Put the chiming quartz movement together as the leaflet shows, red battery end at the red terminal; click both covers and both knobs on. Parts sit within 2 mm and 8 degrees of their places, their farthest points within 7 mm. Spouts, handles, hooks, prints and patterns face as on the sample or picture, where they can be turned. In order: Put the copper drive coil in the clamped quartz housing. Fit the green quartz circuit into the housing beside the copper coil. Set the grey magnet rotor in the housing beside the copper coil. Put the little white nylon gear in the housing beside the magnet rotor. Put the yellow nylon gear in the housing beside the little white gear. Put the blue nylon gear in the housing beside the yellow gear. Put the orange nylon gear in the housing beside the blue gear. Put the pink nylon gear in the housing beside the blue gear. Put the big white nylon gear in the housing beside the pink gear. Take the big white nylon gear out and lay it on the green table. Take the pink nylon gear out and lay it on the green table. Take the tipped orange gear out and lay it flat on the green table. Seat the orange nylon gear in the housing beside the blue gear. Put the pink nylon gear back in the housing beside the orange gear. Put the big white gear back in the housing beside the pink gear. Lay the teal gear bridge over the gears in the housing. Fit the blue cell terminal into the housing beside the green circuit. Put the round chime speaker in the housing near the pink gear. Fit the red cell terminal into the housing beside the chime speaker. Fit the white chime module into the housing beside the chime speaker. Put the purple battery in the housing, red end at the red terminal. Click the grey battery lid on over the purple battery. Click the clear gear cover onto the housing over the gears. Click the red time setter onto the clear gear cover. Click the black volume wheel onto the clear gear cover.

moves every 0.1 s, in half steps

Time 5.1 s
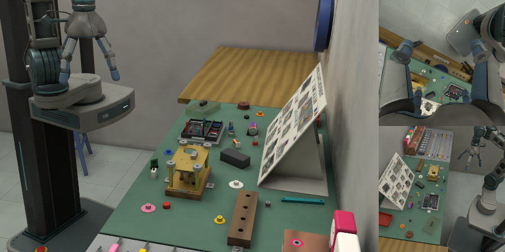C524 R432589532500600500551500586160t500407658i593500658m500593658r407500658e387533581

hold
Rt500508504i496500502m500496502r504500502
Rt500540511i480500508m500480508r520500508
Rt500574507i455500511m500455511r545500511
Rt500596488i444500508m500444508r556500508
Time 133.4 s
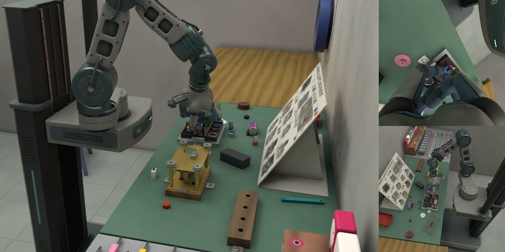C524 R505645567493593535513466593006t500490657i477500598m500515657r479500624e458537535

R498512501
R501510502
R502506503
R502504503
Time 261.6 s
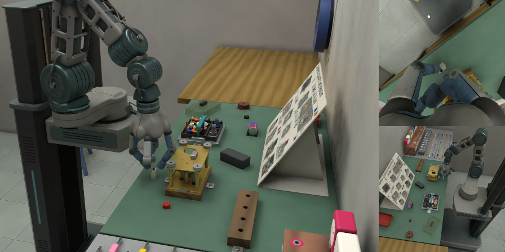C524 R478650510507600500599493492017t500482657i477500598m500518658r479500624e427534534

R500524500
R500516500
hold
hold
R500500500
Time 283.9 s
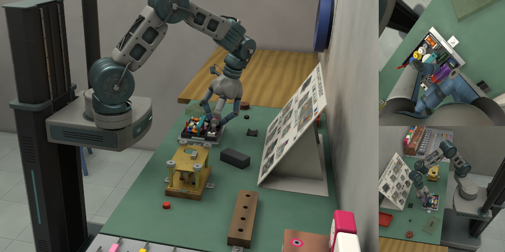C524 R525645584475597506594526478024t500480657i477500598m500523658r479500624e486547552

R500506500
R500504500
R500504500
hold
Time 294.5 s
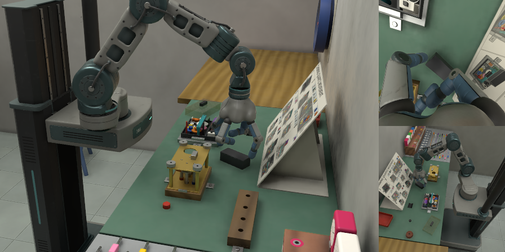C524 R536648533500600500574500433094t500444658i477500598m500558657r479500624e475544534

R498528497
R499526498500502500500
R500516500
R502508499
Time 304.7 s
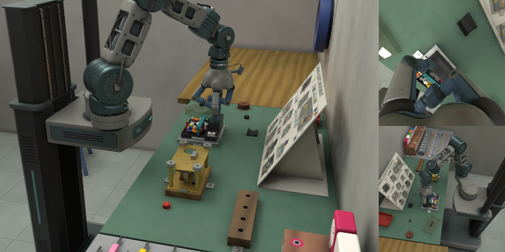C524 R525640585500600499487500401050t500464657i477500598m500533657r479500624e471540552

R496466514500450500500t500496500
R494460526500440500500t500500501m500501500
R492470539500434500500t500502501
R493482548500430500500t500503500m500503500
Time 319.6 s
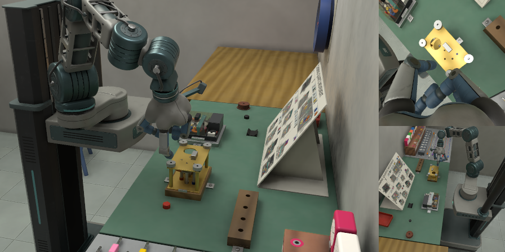C524 R491626489508593535479536409043t500470657i477500598m500532658r479500624e439542509

R486552402510500497500
R489564415508500498500e519562416
R489572428506500499500
R495574455504502500500
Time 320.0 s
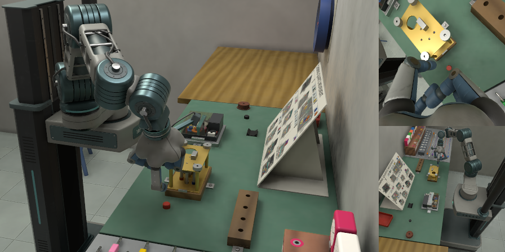C524 R488638471509590542480543412043t500470657i477500598m500532658r479500624e444554492

R500570479504502500500
R502556495502500499500
R502542499
R500522500
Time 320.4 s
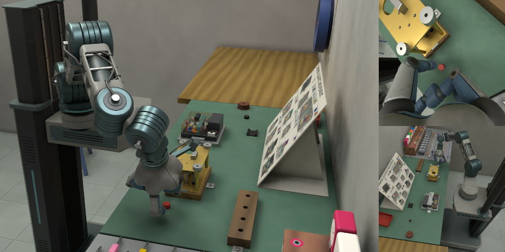C524 R487651468510589544480546413043t500470657i477500598m500532658r479500624e445561487

R500508500
hold
hold
hold
R501500502t500485500m500493501
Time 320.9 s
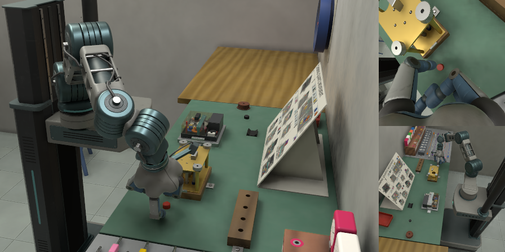C524 R487652468510589544480545413043t500470657i477500598m500532658r479500624e444561487

Rm500485495
Rm500484495
Rm500484493
Rm500487495
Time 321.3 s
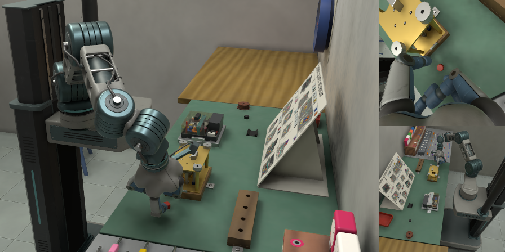C524 R488652469510589544480545413042t500455657i477500598m500516653r479500624e445561487

Rm500488495
Rm500488495
Rm500489495
Rm500489494
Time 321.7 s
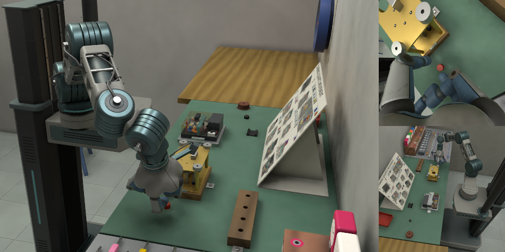C524 R488652469510589544480545413027t500455657i477500598m500501647r479500624e444561487

Rm500490494
hold
hold
hold
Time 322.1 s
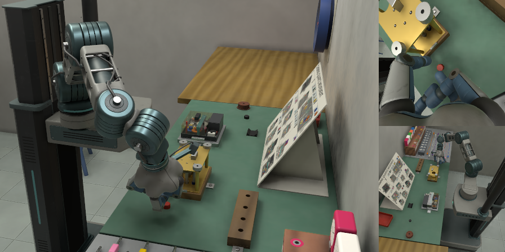C524 R488652469510589544480545413018t500455657i477500598m500492641r479500624e444561487

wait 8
R498508497
R497518495
R497528495
R498534497e498524492
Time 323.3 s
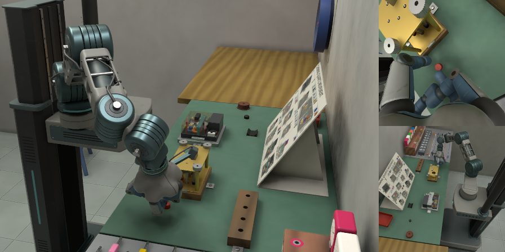C524 R487655468510589544480545413018t500455657i477500598m500492641r479500624e445563486

R499532498
R500524500
R501514502
hold
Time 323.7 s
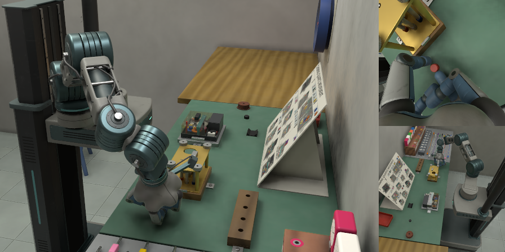C524 R487660468510589544480545413018t500455657i477500598m500492641r479500624e444567485

hold
hold
R500500500
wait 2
Rt500504500
hold
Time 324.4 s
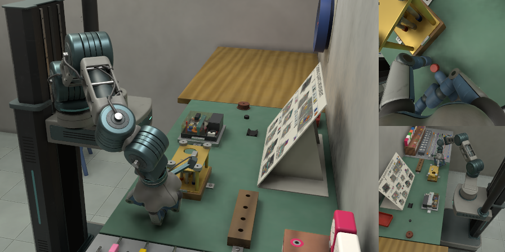C524 R487660468510589544480545413017t500456657i477500598m500492641r479500624e444567485

hold
hold
hold
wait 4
R500496500
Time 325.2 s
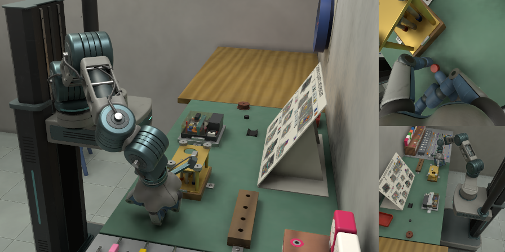C524 R487660468510589544480545413014t500459657i477500598m500492641r479500624e444567485

R500490500
hold
R500496500
hold
hold
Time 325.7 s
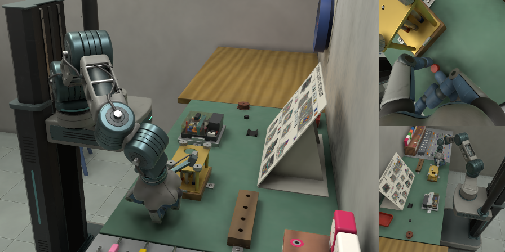C524 R487659468510589544480545413014t500459657i477500598m500492641r479500624e444566485

hold
R496492509
R488482520
R477474541
R464472559
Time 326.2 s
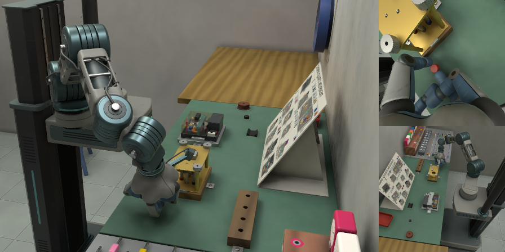C524 R485656472510589544480545413014t500459657i477500598m500492641r479500624e442562489

R455470576
R454466586
R462466592503500501500e456456568
R474468597
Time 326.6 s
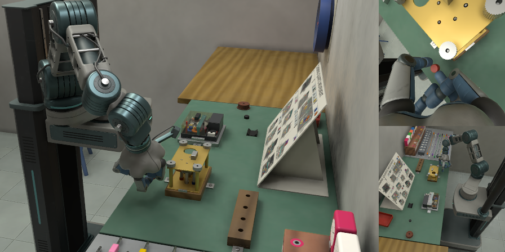C524 R476649489510589543480545413014t500459657i477500598m500492641r479500624e432551503

R491474602
R508476603501498502500
R521480603502498503500
R529482601
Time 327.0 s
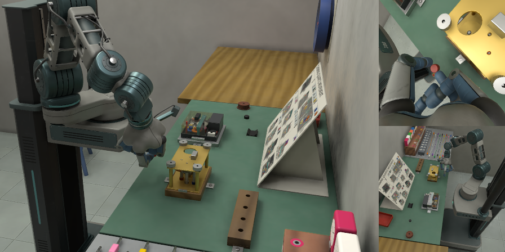C524 R476644510509590544480545413014t500459657i477500598m500492641r479500624e429543517

R535484599
R538486600503498501500
R540488599e512490534
R542490598502498503500e518492531
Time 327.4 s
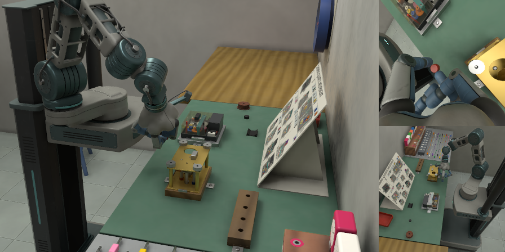C524 R484642531508589544480545413014t500459657i477500598m500492641r479500624e431539526

R540490599e519496530
R543492597
R542494596
R542496591503500501500
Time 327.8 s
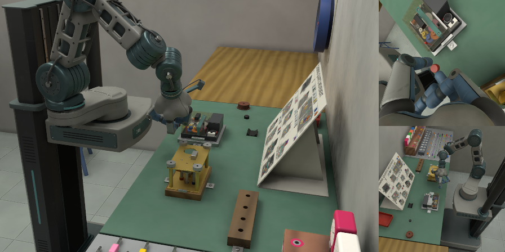C524 R493640552506589545480545413014t500459657i477500598m500492641r479500624e436538532

R535498579
R528502562
R518508540
R509514520
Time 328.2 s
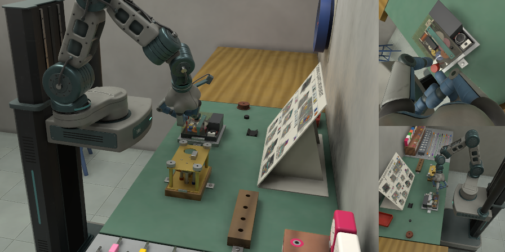C524 R499641565505589545479545413014t500459657i477500598m500492641r479500624e442538534

R502512508
hold
hold
hold
hold
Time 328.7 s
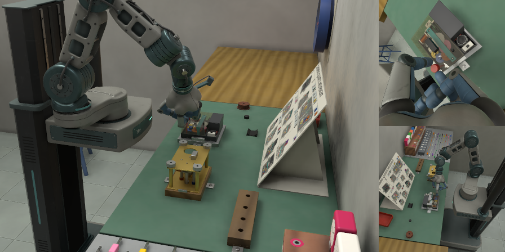C524 R499642566506589546479546413014t500459657i477500598m500492641r479500624e443538534

R499504498
R499508498
R500510500
R500508500
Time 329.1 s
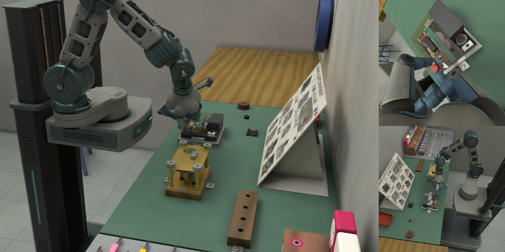C524 R499643566506589546479546414014t500459657i477500598m500492641r479500624e444539534

R500508500
R500508500
hold
R500502500
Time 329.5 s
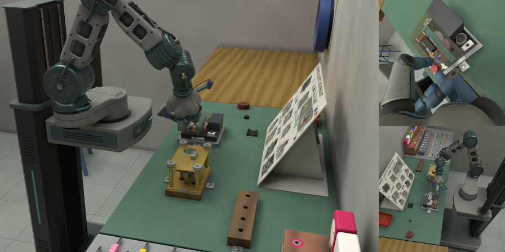C524 R499645566506589546479546414014t500459657i477500598m500492641r479500624e445539534

hold
hold
hold
Rt500496500
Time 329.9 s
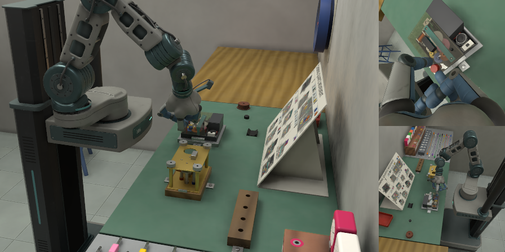C524 R499645566506589546479546413014t500459657i477500598m500492641r479500624e445539534

hold
hold
hold
hold
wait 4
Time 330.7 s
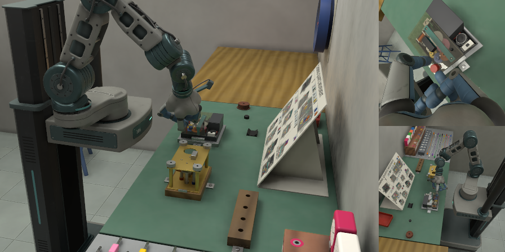C524 R499645566506589546479546413018t500455657i477500598m500492641r479500624e445539534

R500488500493500499500
R504476503482500501500
R507468512466500505500
R511466519454500508500
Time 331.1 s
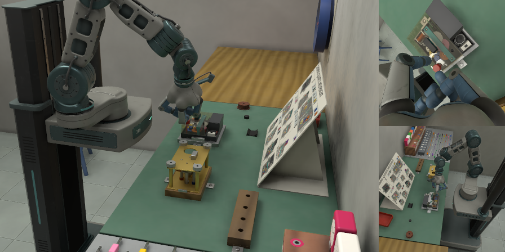C524 R500640567503595530479530407018t500455657i477500598m500492641r479500624e441537537

R509466525453500506500
R503472526457502506500
R498488522468502504500e524496514
R500504516478500501500e528496509
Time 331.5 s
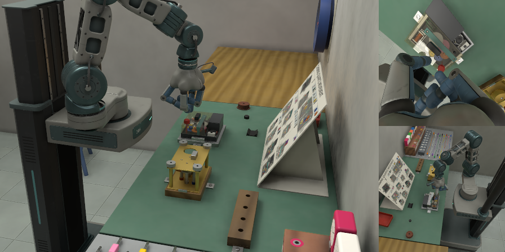C524 R500636571500600504477504403018t500455657i477500598m500492641r479500624e443535541

R501508506487500501500e521498504
R499504503e512500500
Re505498497
hold
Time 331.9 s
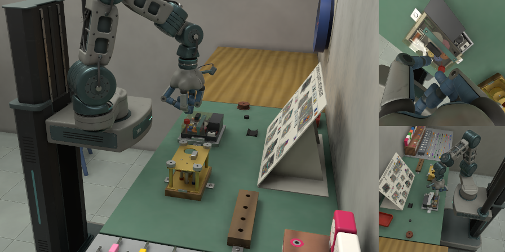C524 R500637571500600500477500403018t500455657i477500598m500492641r479500624e446534542

hold
hold
Rt500513503m500509508
Rt500510504
Rt500510504m500508507
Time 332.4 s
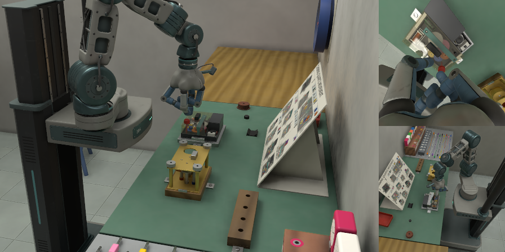C524 R500637571500600500477500403015t500463660i477500598m500497647r479500624e446534542

Rt500513501m500506506
Rt500516499m500505505
Rt500519497m500505505
Rt500516496m500505504
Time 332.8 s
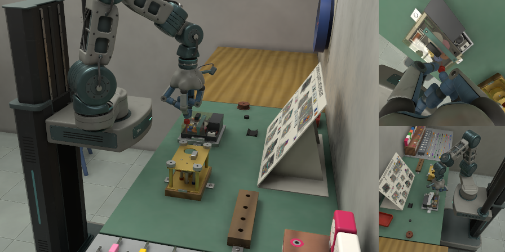C524 R500637571500600500477500403004t500481660i477500598m500504653r479500624e446534542

Rt500510497m500506504
Rm500504503
hold
hold
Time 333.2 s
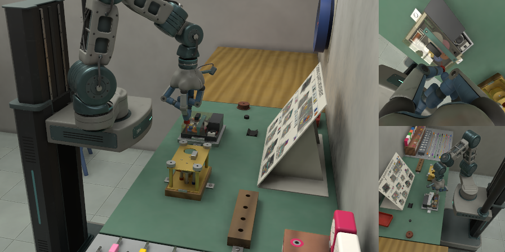C524 R500637571500600500477500403000t500490658i477500598m500509657r479500624e446534542

R500504500
R500508500
R500510500
R500510500
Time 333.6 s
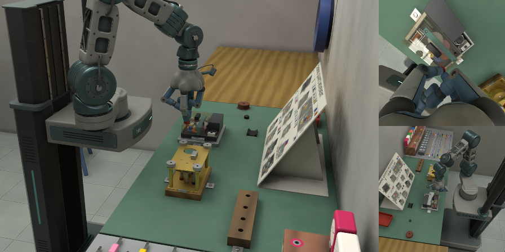C524 R500638571500600500477500403000t500491657i477500598m500510657r479500624e447534542

R500514500t500499500
R500518500t500499501
R499520498m500500501
R500522500t500498502
R499528498m500499502
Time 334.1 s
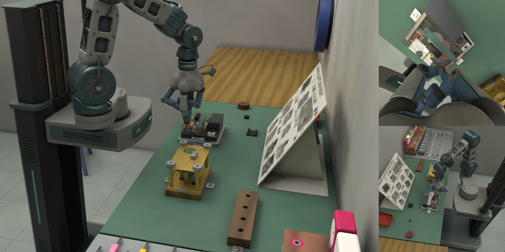C524 R500638572501600500477500403000t500491657i477500598m500510657r479500624e447534542

R499530498t500497502m500498501
hold
R500532500
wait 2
R500518500
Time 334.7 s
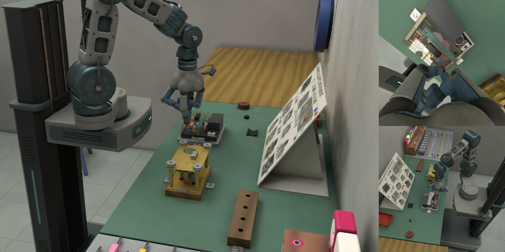C524 R500638571501600500477500403000t500491657i477500598m500509658r479500624e447534542

R501502502
R506488506501500502500
R515476514504500500500t500500499m500501499
R534474531508500498500m500503499
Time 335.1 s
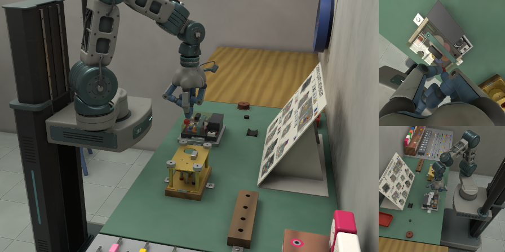C524 R502635574500600502477502403000t500490658i477500598m500509658r479500624e447534542

R551484549510500497500m500501499
R565498562512500498500
R571506568516500496500m500499500
R575510568520500495500
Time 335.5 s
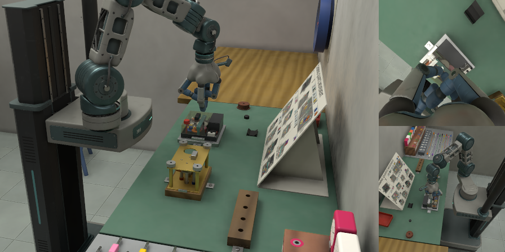C524 R516634587502599511477512403001t500490657i477500598m500510657r479500624e458536546

R577512567522500494500
R578518562524500493500
R579524559524500493500
R579530554524500493500
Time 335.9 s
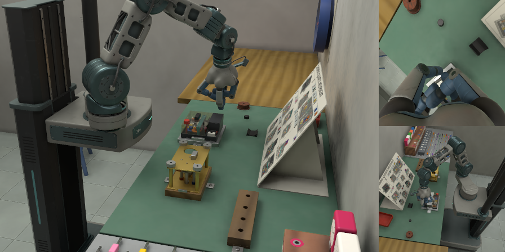C524 R532638600506596527478527406000t500490657i477500598m500510657r479500624e472541550

R578538553521500493500
R575544552519500494500
R571546552519500494500e566552520
R560544546516500496500e555548517
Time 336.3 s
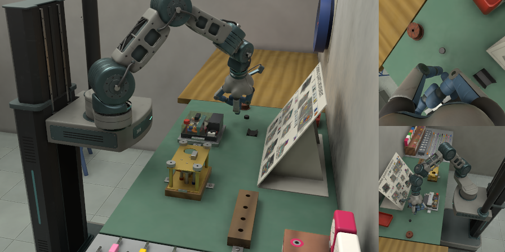C524 R547647611509592539479540411000t500490657i477500598m500510657r479500624e487550554

R548538537511500496500
R536530528510502497500
R523524517
R510514506
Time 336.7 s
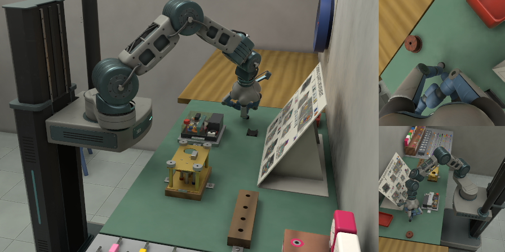C524 R554653616510589544479545413000t500490657i477500598m500510657r479500624e496557557

hold
hold
hold
hold
Rt500490500m500492494
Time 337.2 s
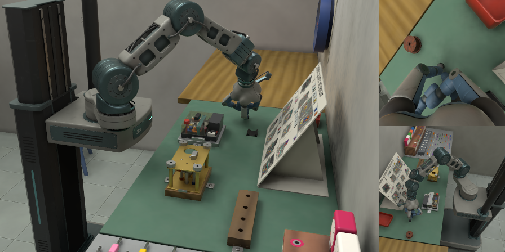C524 R554653617510589544479545413000t500490657i477500598m500510657r479500624e496557557

Rt500490498m500489493
Rt500490498m500489493
Rt500486500m500491493
Rt500482502m500494494
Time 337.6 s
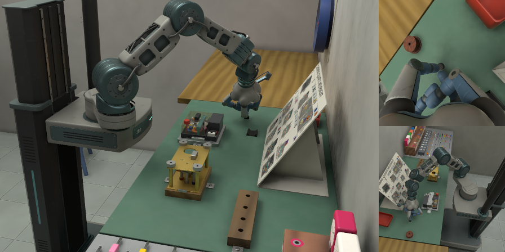C524 R554653617510589544479545413002t500477655i477500598m500498650r479500624e496557557

Rt500481502m500496495
Rt500485501m500496495
Rm500497495
hold
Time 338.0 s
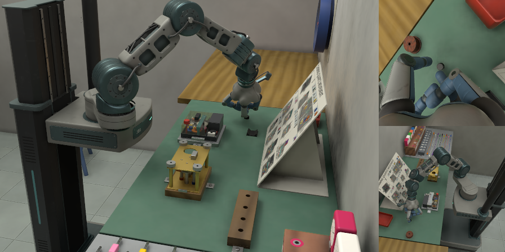C524 R554653617510589544479545413017t500456658i477500598m500493643r479500624e496557557

hold
R501514497
R503526494
R503534494
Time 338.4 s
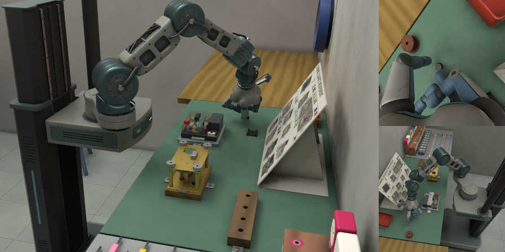C524 R554656616510589544479545413018t500455658i477500598m500492641r479500624e497558558

R501532497
R500520500
R500508500
hold
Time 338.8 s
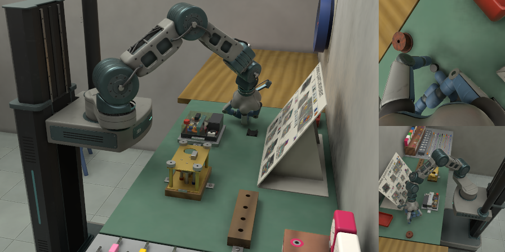C524 R555660616510589544479545413018t500455658i477500598m500492641r479500624e499560558

hold
hold
Rt500504500
hold
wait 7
